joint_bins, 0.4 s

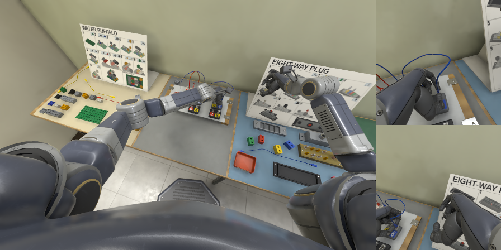R joints 68 62 -76 90 60 -53 39, 593 -300 202, 20 44 -88, 96 -28 8, 18, tips 16 24 106, 17 70 107, 7 43 74, -10 40 67, -21 39 60. L joints -2 60 -80 50 39 -34 68, 618 -145 61, -1 -45 -89, -99 11 -5, 0, tips 17 -35 107, 20 -55 108, 7 -45 62, -10 -43 56, -22 -42 51. Torso joints 582. Base. Camera 100 4 664, 49 5 -87, 9 -100 0

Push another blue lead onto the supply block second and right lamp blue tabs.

128 128 128 128 128 128 128 47 128 128 128 128 128 128 128 128 128 128 128 128 128 128 128 127 127 128 124 133 132 122 0 128 128 128 128 128 128 128 128 128 128 128 128 128 128 128 128 128 128 128
